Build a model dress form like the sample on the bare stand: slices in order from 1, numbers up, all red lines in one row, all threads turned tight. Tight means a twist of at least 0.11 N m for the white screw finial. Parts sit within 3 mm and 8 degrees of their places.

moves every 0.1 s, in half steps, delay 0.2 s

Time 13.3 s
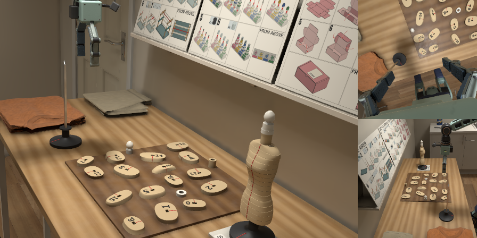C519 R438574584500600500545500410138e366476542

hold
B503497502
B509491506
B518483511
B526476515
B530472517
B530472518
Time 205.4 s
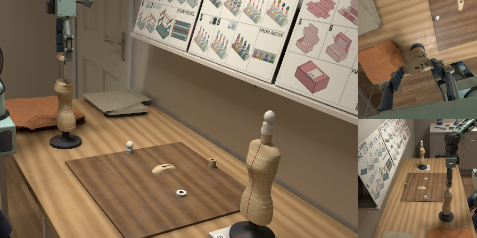C519 R413576616500600501549500413087e383476538

R500506500
R500506500
R500508500499498498500
R500510500
R500510500500500500500
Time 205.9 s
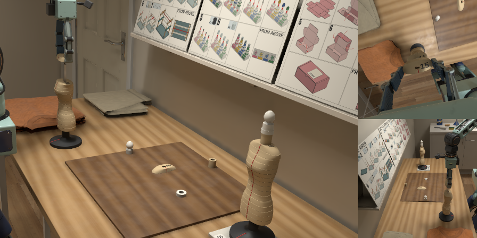C519 R413578616501600500550500413087e383476539

R500510500
R500510500
R500510500
R500510500
R500512500
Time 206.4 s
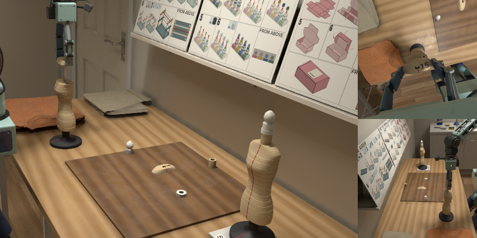C519 R413580616501600500550500413087e383476540

R500508500
R500504500
hold
hold
hold
R500508500
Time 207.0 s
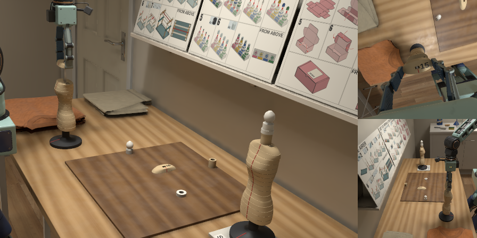C519 R413582616501600500550500413087e383476541

R500520500
R500540500
R500554500e496506529
R500552500
R500538500
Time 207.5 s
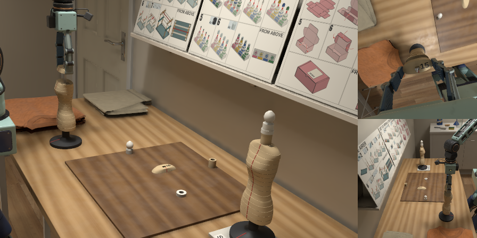C519 R413590616500600500550500413087e383477545

R502522499
R500510500
hold
hold
hold
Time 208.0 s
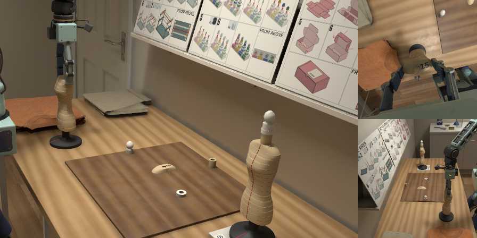C519 R413596616501600500550500413087e383478548

R500500500500500500515
hold
hold
hold
hold
hold
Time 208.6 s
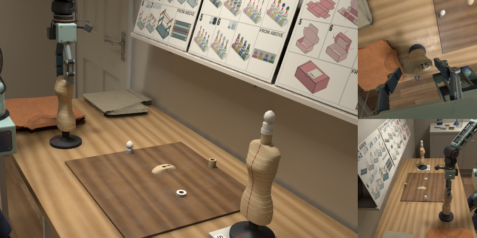C519 R413596616501600500550500413102e383478548

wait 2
R500492500
R502482499
R510464497
R522448495
R545446489498500501500
R568458478498500501495
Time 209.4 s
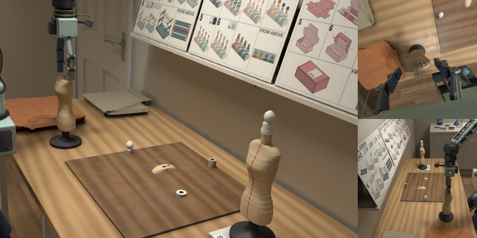C519 R415589616501600500550500413102e383477544

R591478472498500501500
R605498464498498501477
R611522459
R607538454498500501468
R600550452499498498500
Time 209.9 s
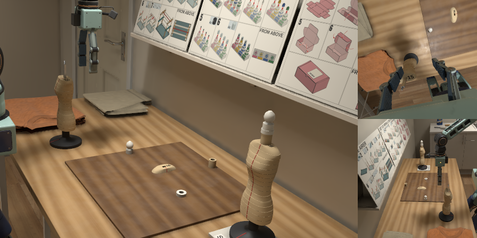C519 R439585607499600499551500414080e389478546

R594560451500498497486
R589568451500498497500
R586570450
R583572450500498497500
R583576450
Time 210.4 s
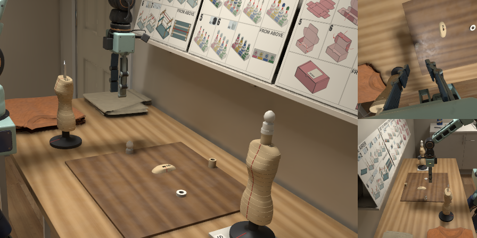C519 R465601593499600499552500415052e402484557

R581578454500498497500
R579578454
R579578454500498497500
R573574456
R564566461502498499500e563548505
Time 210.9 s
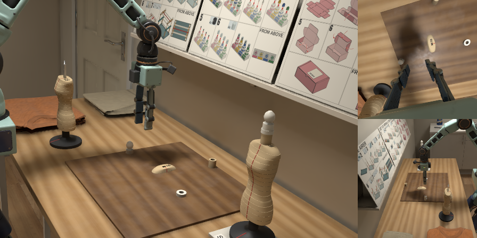C519 R487623580499600499554500416052e423496563

R554556469
R541542477
R527528483500500497500
R514514491
R507506496
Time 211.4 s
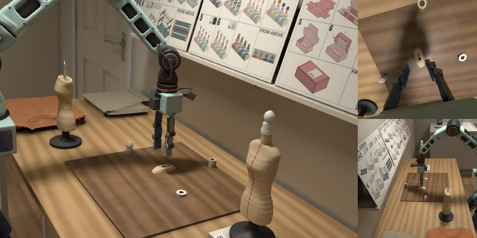C519 R500637571499600500555500416052e437507563

hold
hold
hold
R500508500
R499518498
R499534498
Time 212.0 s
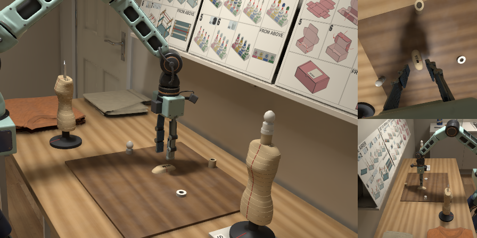C519 R501638571500600500555500416052e438508563

R498546501
R500544503
R500534500
R502518499
R500508500
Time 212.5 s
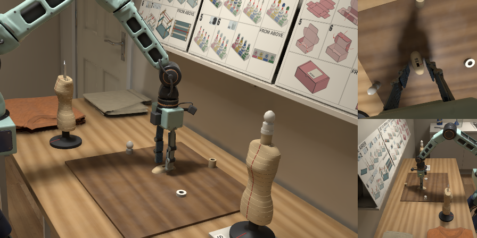C519 R501649571499600500555500416052e442514564

hold
hold
R500500500500500500477
hold
hold
